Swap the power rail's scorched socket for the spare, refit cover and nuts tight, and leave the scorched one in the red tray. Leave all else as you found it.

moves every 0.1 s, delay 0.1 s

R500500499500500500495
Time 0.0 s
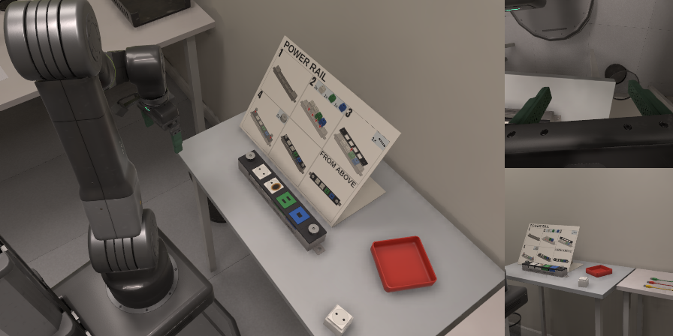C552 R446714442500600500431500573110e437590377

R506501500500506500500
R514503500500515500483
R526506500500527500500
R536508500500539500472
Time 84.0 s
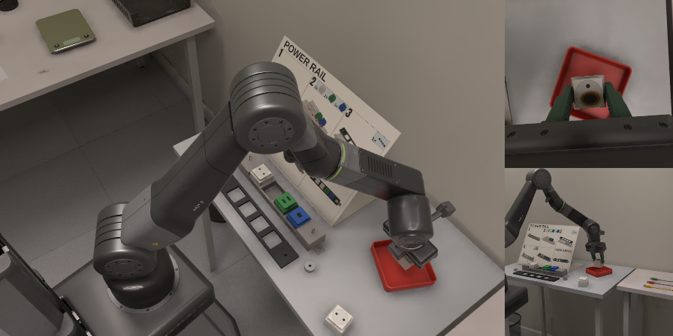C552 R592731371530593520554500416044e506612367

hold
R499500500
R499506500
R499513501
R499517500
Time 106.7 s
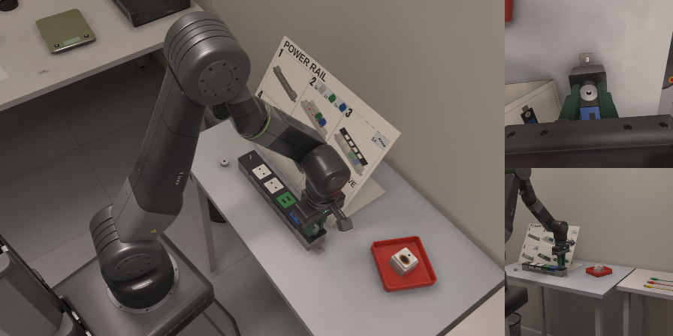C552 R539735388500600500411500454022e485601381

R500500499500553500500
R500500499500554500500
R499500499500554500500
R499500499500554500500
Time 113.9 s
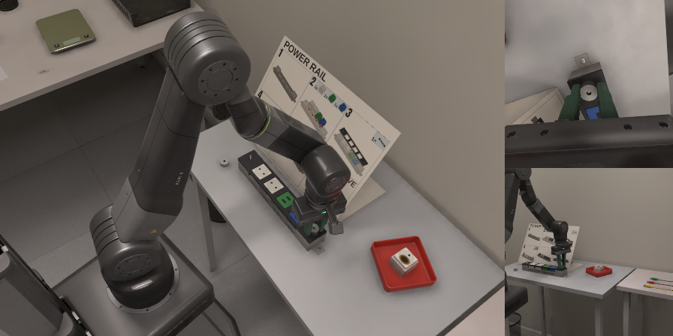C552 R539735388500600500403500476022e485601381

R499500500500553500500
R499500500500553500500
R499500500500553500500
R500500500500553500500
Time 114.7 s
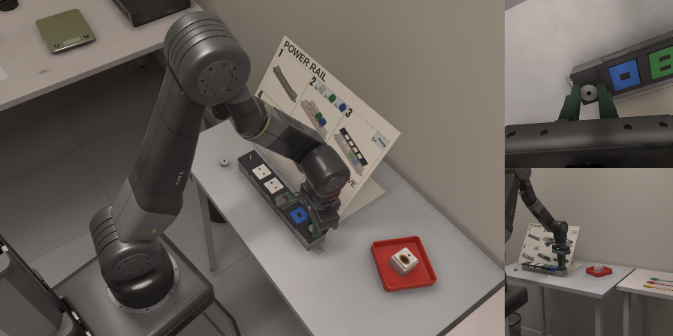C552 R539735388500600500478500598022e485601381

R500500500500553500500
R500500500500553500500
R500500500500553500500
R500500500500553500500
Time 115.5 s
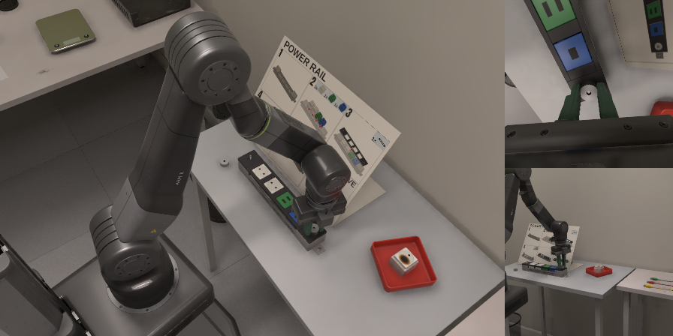C552 R539735388500600500598500521022e485601381

R499500500500553500500
R499500500500552500500
R499500500500551500500
R499500500500542500500
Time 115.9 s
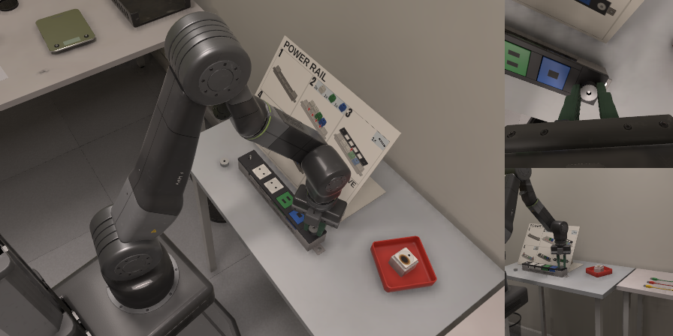C552 R539736388500600500584500446022e485601381

R499500500500531500514
R499500500500517500500
R499500500500507500500
hold
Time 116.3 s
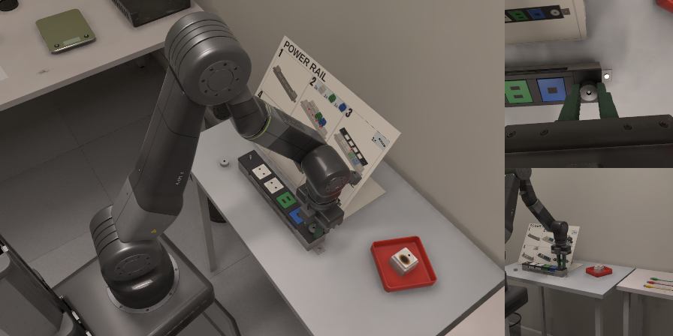C552 R539736388500600500557500418022e485601381

hold
hold
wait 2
R500499500500493499500
R500499499500483499500
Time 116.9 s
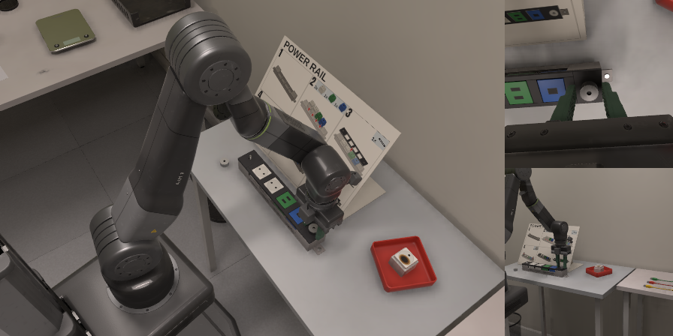C552 R539736388500600500557500418036e486601381

R499499499500467500500
R499499500500454500500
R499499500500448500500
R499499500500447500500
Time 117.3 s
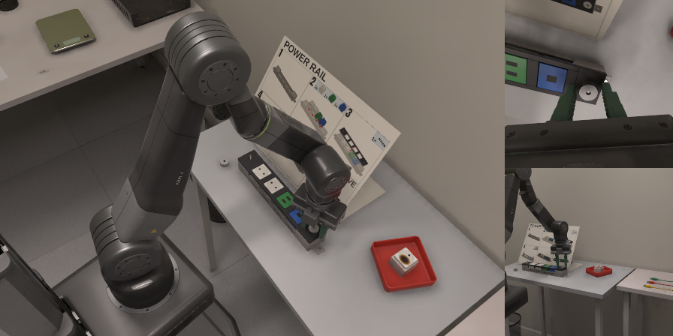C552 R539736388500600500587500451036e485601381

R499500500500447500500
R499500500500448500500
R499499500500448500500
R499499500500447500500
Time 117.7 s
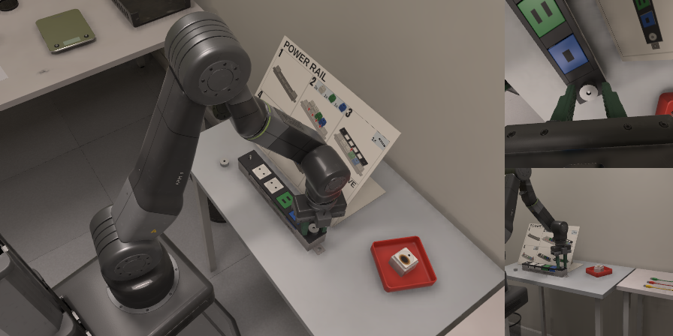C552 R539736388500600500596500527036e485601381

R499499500500447500500
R499500500500447500500
R500500500500447500500
R500500499500447500500
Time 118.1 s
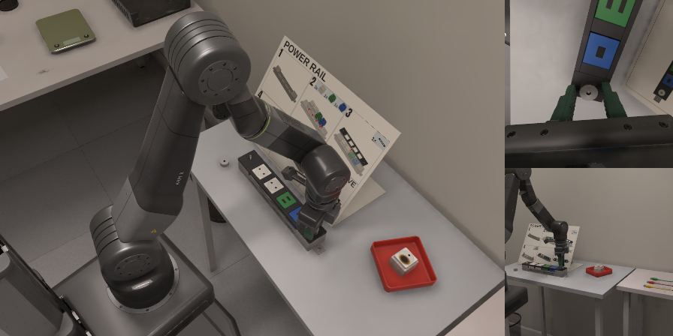C552 R539735388500600500548500587036e485601381

R499499499500447500500
R499499500500447500500
R499499500500447499500
R499500500500447499500
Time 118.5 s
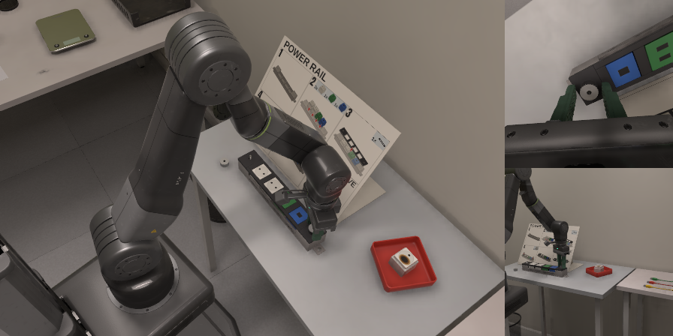C552 R539735388500600500472500596036e486601381

R499500500500447500500
R499499500500448500500
R499499500500448500500
R499499499500447500500
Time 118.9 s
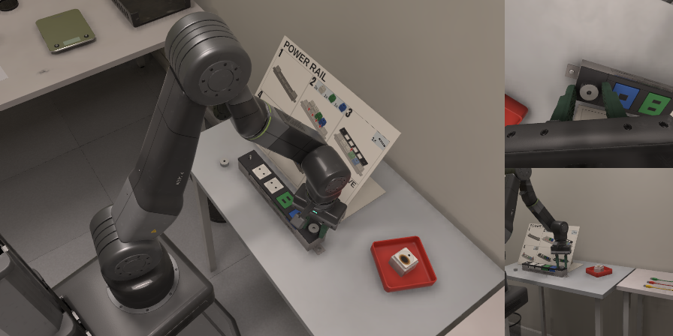C552 R539736388500600500412500548036e485601381

R499500500500447499500
R499500500500447499500
R499499500499447500500
R500499500499447500500
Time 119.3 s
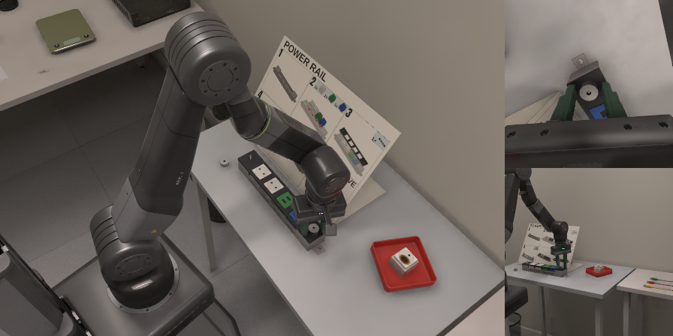C552 R539736388500600500404500471036e485601381

R499499500500447500500
R499500500501449500500
R499500499500458500500
R499499499500470499464
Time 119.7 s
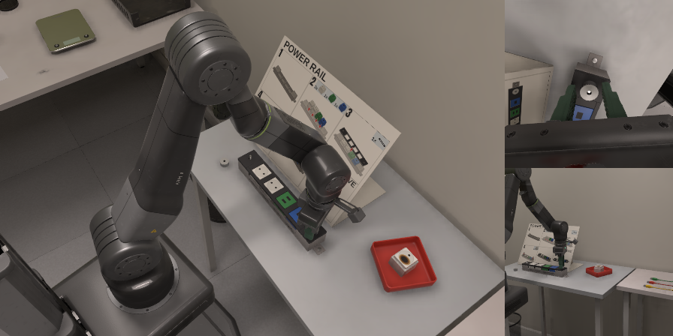C552 R539736388500600500453500412036e486601381

R499499500500483499500
R499499500500493500500
hold
R499500500500501500500
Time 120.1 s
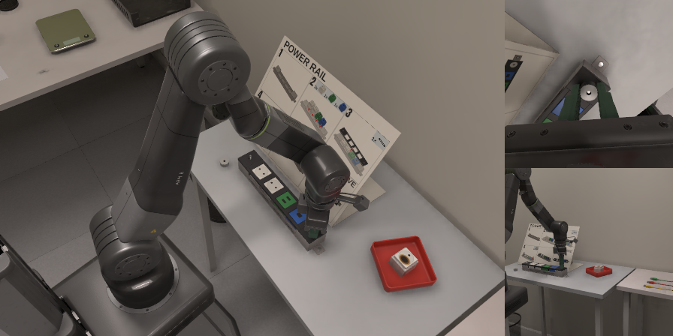C552 R539735388500600500481500402022e485601381

R499500500500508500500
R499500500500517500500
R499501500500532500500
R499501500500546500500
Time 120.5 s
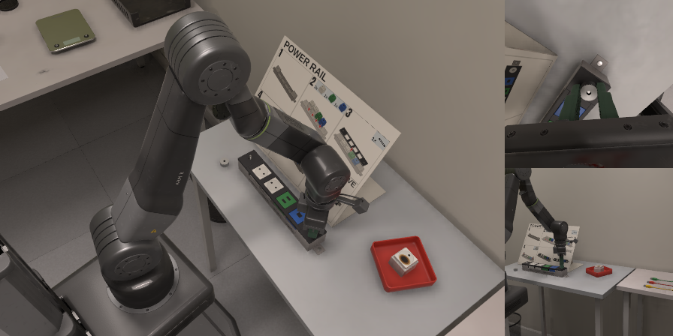C552 R539735388500600500469500405022e485601381

R499501500500552500500
R499500500500553500500
R499500500501553500500
R499500500501553500500
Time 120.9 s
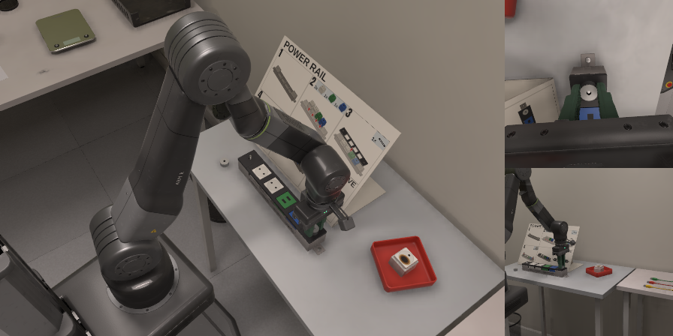C552 R539736388500600500414500449022e485601381

R499500500500553500500
R499500500500553500500
R500500500500553500500
R500500500500553500500
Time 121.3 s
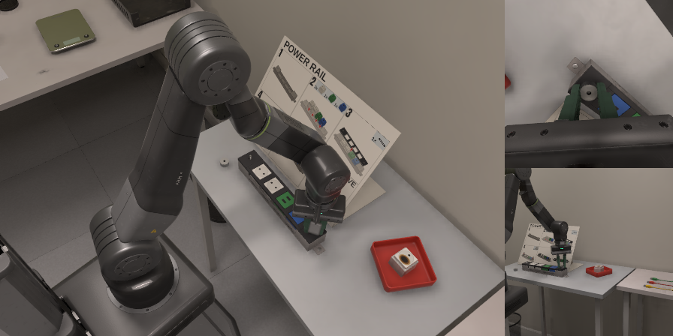C552 R539736388500600500403500526022e485601381

R500500500500553500500
R500500500500553500500
R500500500500553500500
R500500500500553500500
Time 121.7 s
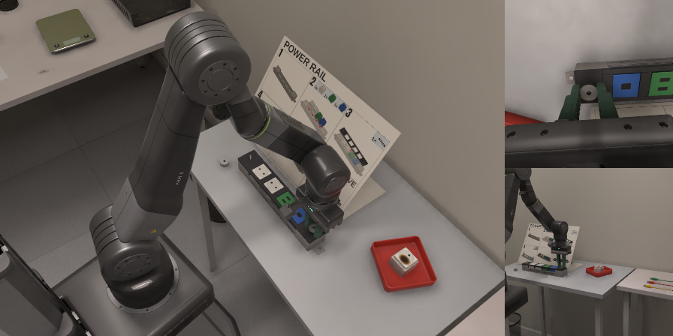C552 R539736388500600500450500587022e485601381

R500500500500553500500
R500500500500553500500
R500500500500553500500
R500500500500553500500
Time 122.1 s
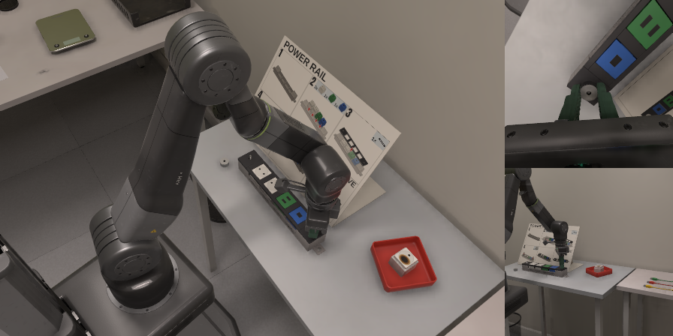C552 R539736388500600500527500596022e486601381

R500500500500553500500
R500500500500552500500
R500500500500552500500
R500500500500553500500
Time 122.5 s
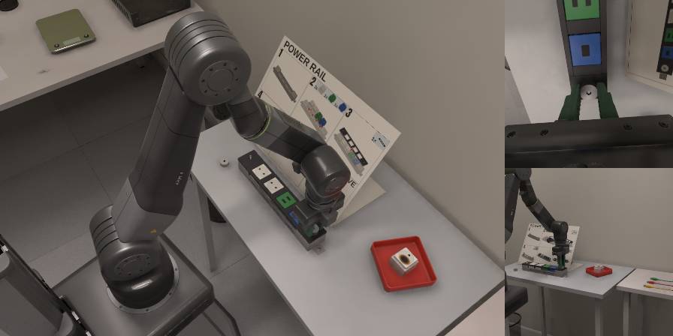C552 R539736388500600500587500549022e486601381

R500500500500553500500
R500500500500553500500
R499500500500553500500
R499500500500551500500
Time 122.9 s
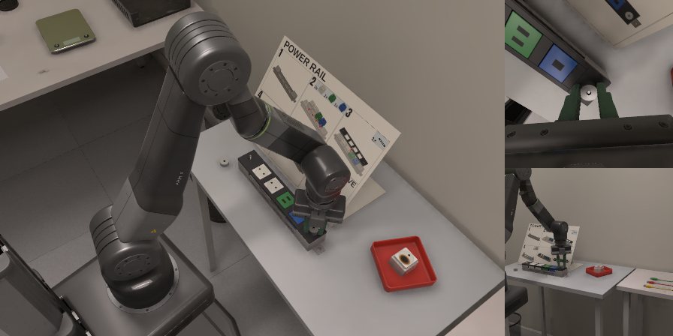C552 R539736388500600500596500472022e486601381

R499500500500542500500
R499500500500531500514
R499500500500518500500
R499500500500507500500
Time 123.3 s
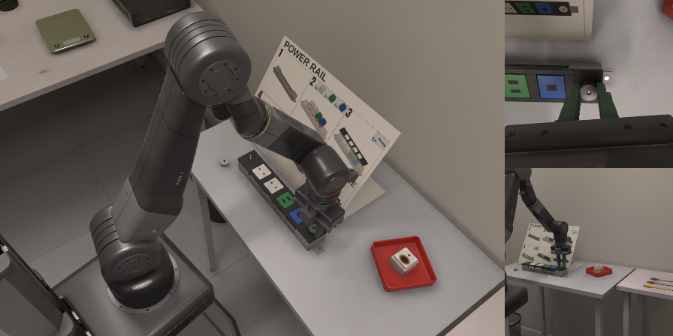C552 R539736388500600500562500421022e486601381

hold
hold
R500499500500500500500
hold
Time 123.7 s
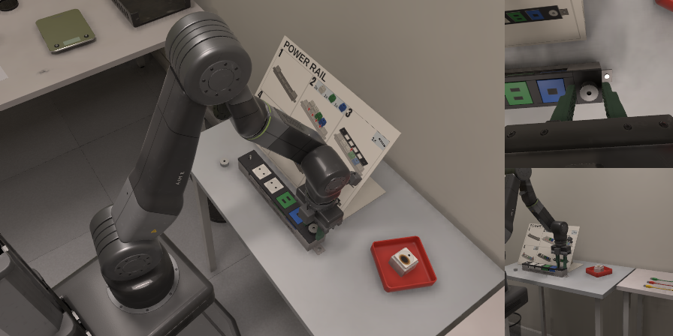C552 R539736388500600500556500417036e486601381

hold
hold
R498499499500492500500
R498499499500482500500
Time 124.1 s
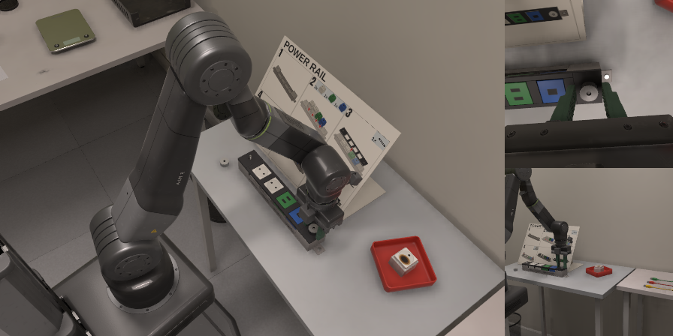C552 R539736388500600500557500418036e486601381

R499500500500468500500
R500500500500455500500
R499499500500448500500
R499499500500447500500
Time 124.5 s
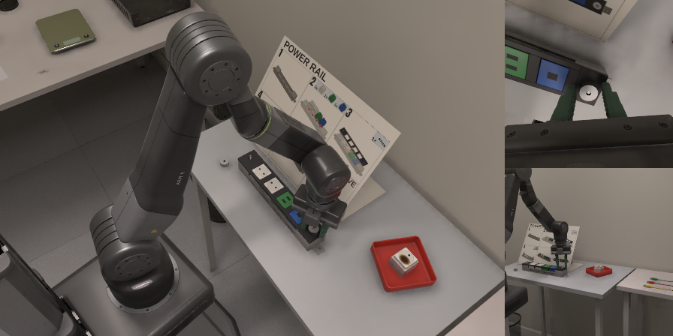C552 R539736388500600500591500459036e486602381

R499499500500447500500
R499500500500447500500
R499500500500447500500
R499499500500447500500
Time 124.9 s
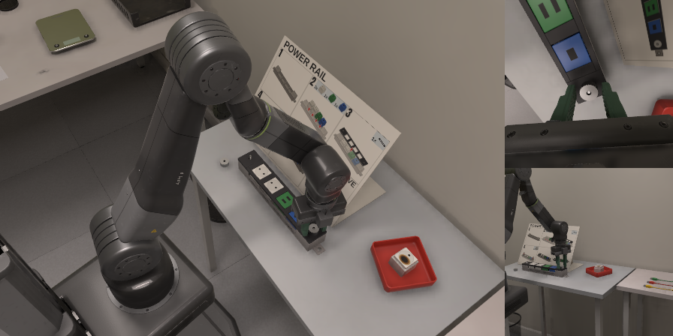C552 R539736388500600500593500537036e486601381

R499499499500447500500
R499499499500447500500
R500500500500447500500
R500500500500447500500
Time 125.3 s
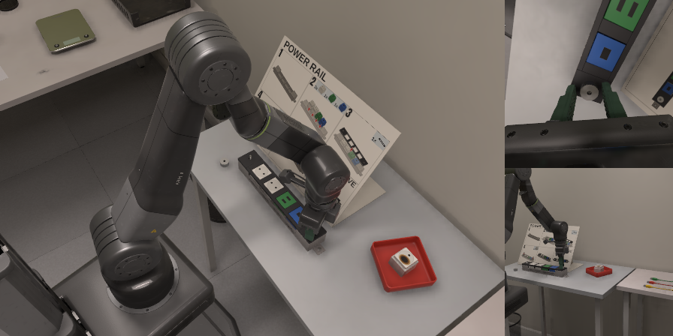C552 R539736387500600500539500592036e485601381

R499499500500447500500
R499499500500447500500
R499499500500447500500
R499500500500448500500
